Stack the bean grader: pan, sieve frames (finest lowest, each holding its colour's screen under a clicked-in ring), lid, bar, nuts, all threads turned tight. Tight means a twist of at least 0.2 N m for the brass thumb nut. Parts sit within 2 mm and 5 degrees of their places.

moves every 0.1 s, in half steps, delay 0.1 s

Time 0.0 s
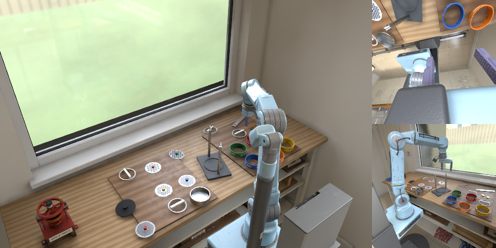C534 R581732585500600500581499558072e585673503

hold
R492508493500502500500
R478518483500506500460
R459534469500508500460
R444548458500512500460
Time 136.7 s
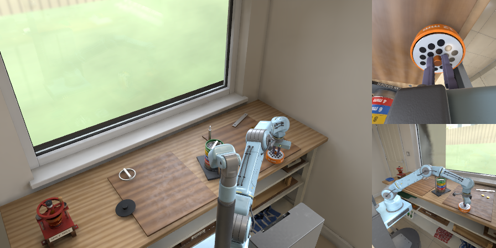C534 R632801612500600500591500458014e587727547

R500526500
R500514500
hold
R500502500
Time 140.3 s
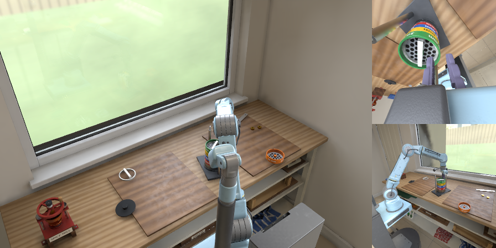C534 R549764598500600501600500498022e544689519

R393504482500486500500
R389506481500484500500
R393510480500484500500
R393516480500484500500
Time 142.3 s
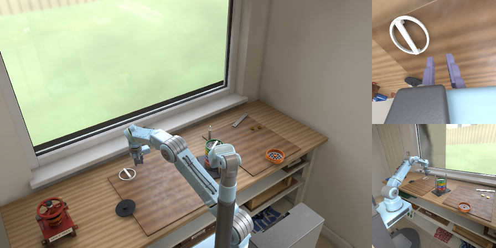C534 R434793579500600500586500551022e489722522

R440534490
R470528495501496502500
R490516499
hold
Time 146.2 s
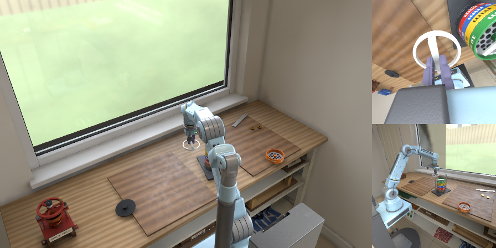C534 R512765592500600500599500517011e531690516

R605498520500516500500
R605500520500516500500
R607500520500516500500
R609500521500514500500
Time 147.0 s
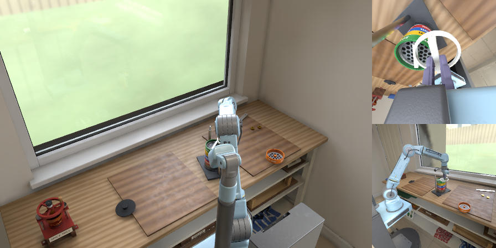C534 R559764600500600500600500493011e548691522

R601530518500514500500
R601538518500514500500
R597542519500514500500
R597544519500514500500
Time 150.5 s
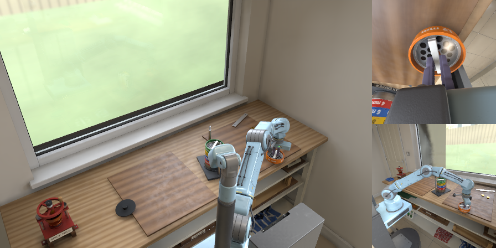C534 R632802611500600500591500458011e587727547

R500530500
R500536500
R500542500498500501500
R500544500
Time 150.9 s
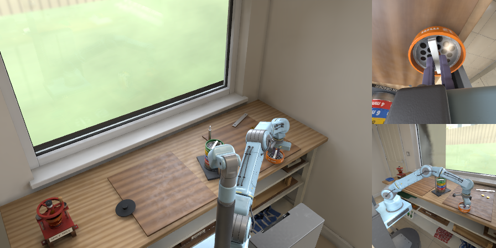C534 R632803611501600501591500458011e587727547

R500542500
R500528500
R500516500
R500498500
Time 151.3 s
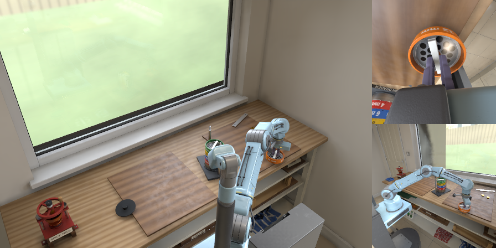C534 R632803611501600501591499458011e587727547

R500482500
R500472500
R500472500
R500484500
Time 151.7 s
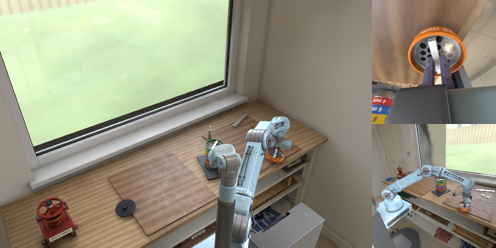C534 R632800611500600500591500458011e587726547

hold
hold
hold
hold
R484490497
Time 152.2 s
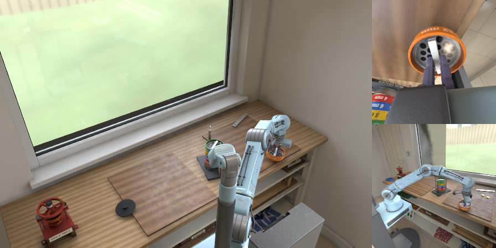C534 R632798611500600500591500458011e587726546

R464478495
R438462491
R422452489
R414448486
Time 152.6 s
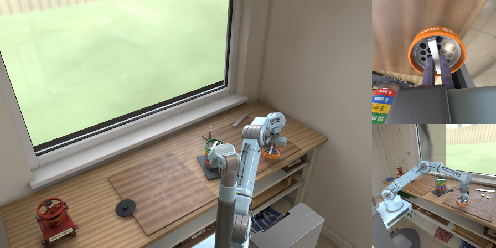C534 R622792610500600500591500458011e582719544

R410448485
R412450486
R412446488
R414448488
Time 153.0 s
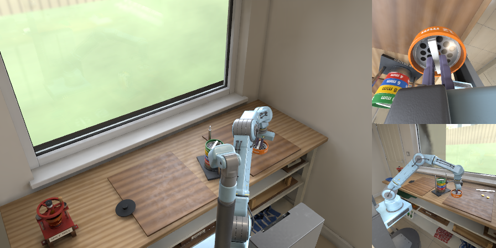C534 R603781607500600500591500458011e569707538

R414448486
R414448486
R414448486
R412450488
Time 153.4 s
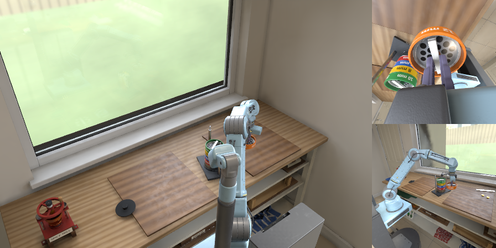C534 R584769605500600500591500458011e558698531

R412454488
R406464486e452480473
R404474485
R408486486
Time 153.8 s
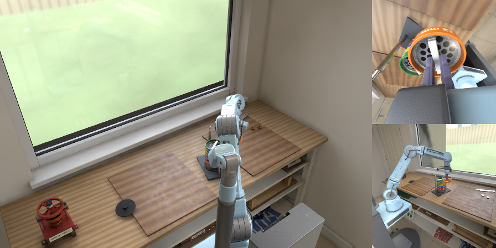C534 R564760602500600500591500458011e548692524

R420496488
R444508491
R468514496
R488512498
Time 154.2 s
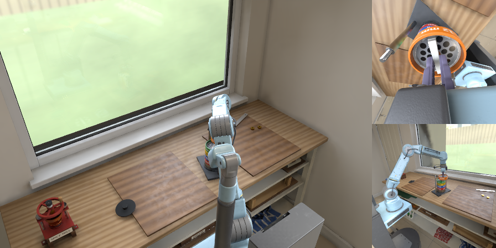C534 R548760600500600500591500458011e541690520

hold
hold
hold
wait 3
R483500493
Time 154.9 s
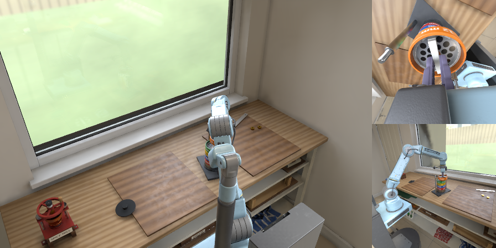C534 R547761600500600500591500458011e540691520

R469502486
R471506485
R484508491
R492508498
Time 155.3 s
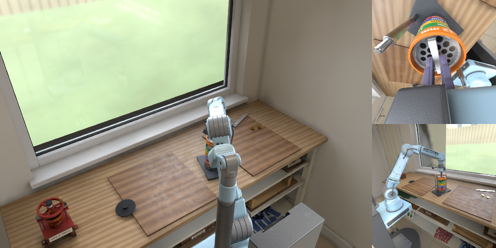C534 R542762597500600500591500458011e538690519

R496508499
R498512499
R500512500
R500510500
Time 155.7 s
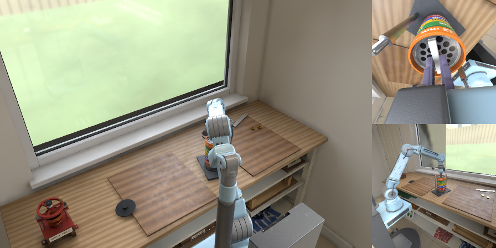C534 R542765597500600500591500458011e537690519

R501504498
R498504499
R498506499
hold
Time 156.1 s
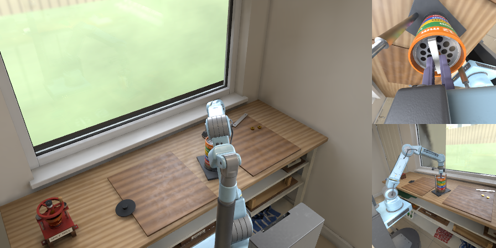C534 R541766597500600500591500458011e537690519

R500502500
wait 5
R500500500
R500500500498500501511
hold
R500500500500500500500
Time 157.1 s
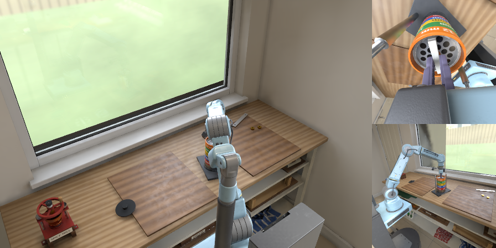C534 R541766597500600500591500458011e537690519

hold
hold
hold
R500500500500500500478
hold
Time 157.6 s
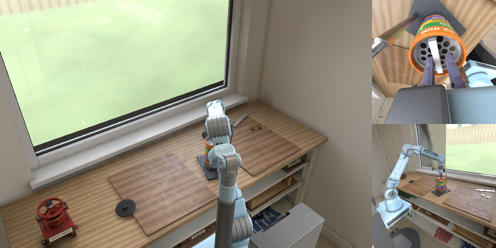C534 R541766597500600500591500458022e537690519

hold
hold
hold
hold
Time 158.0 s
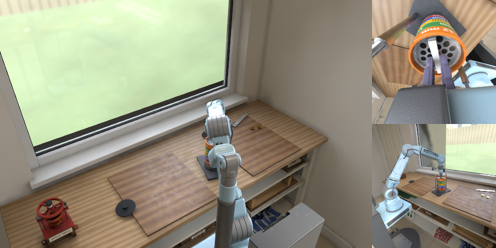C534 R541766597500600500591500458011e537690519

hold
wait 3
R500498500
R500496500
hold
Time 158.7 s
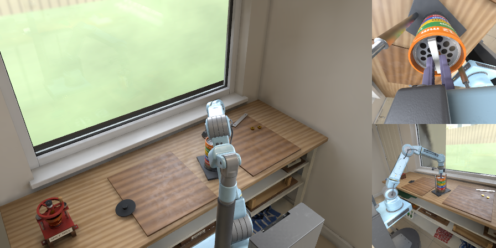C534 R541766597500600500591500458011e537690519

R500500500
R498504499
R498504499
hold
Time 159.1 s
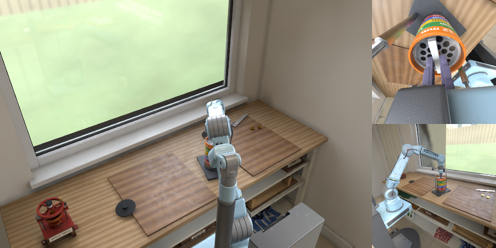C534 R541766597500600500591500458011e537690519

R500502500
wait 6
R500500500500500500511
hold
hold
hold
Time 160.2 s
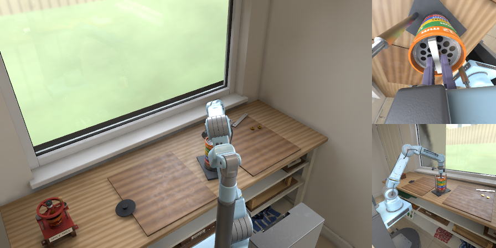C534 R541766597500600500591500458017e537690519

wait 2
R498498501
R496494501
R492480498
R486466490500500500512
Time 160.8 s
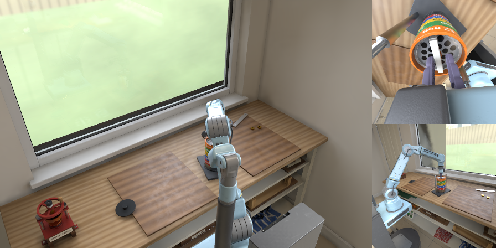C534 R541766597500600500591500458022e537690519

R462470474
R434486455
R419500444
R412510438
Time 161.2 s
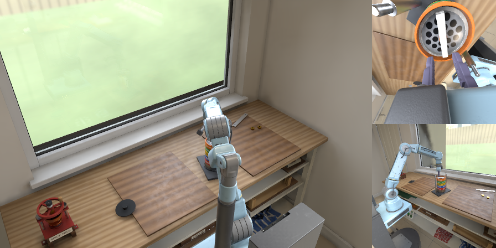C534 R533760592500600500591500458034e535687513

R410520439
R412528440
R412532440
R412532440
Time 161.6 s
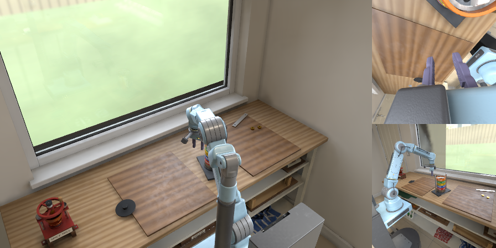C534 R513764579500600500591500458034e529683504

R414532440
R414532440
R414532440
R414532440
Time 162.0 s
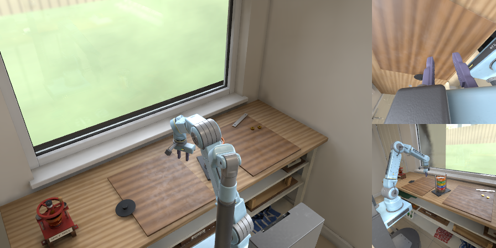C534 R494771565500600500591500458034e522683498

R414532440
R413532442
R412534440
R412534440
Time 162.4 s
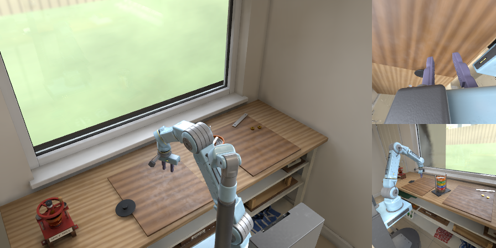C534 R474778553500600500591500458034e514685494

R414532440
R412532440500500500500
R414532440
R413532442
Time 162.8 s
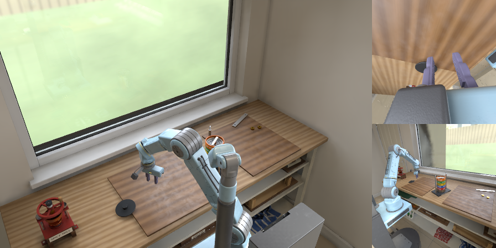C534 R455786539500600500591500458034e503690490

R412534440
R414534440
R417534443
R425536450
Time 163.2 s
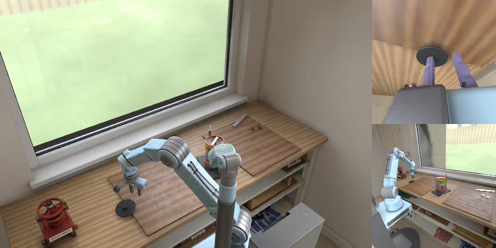C534 R436793527500600500591500458034e491697486

R452532466500500500500
R474528482
R492516493
R498506499
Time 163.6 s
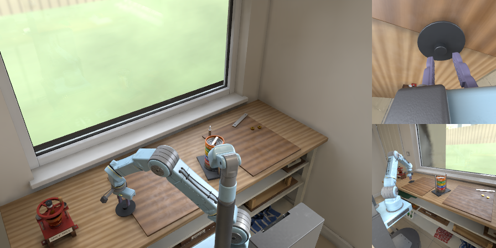C534 R424800519500600500591500458034e482704483

hold
hold
R500500500
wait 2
R499502502504500495500
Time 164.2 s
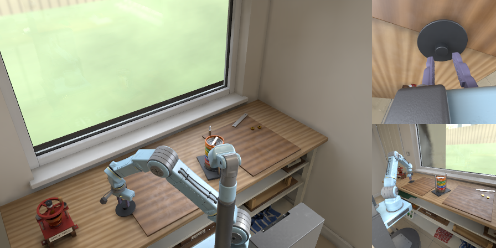C534 R424801519500600500591500458034e482704483

R501504504507500490500
R503508505511500485500
R505510506512500483500
R503514503510500486500
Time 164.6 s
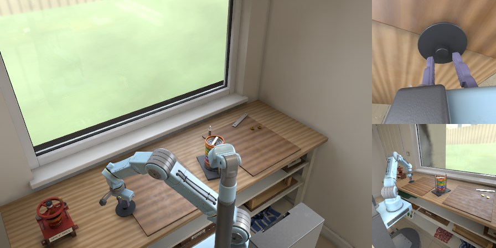C534 R424802519507600505591496458034e479706481

R502520501507500492500
R502522501
R502524499501500498466
R504514499
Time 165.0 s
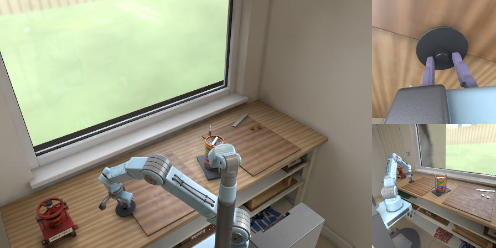C534 R425806520514599510590491458034e475710478

R505506497
hold
hold
hold
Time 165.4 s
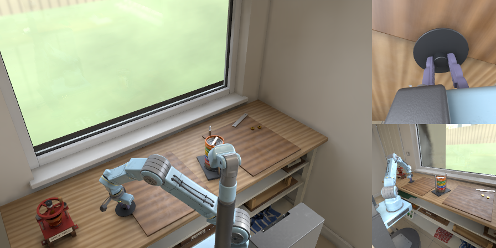C534 R425808519514599510590491458025e475711478

hold
hold
R500480500
R501456498
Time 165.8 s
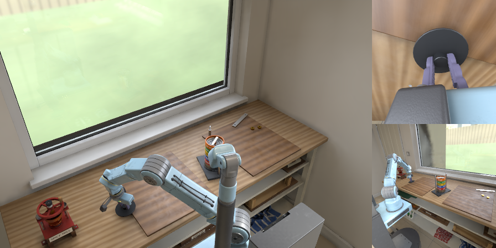C534 R425808519514598510590491458024e475711478

R498424493499500504500
R493406488496500505500
R492394485494500506500
R489394482494500506500
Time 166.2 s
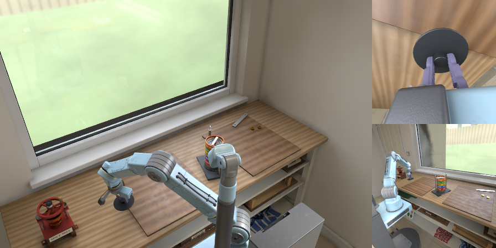C534 R425793518512599509590493458024e481704477

R489394480496500507500
R489398480496500507500
R489398480494500506500
R489396482493500508500
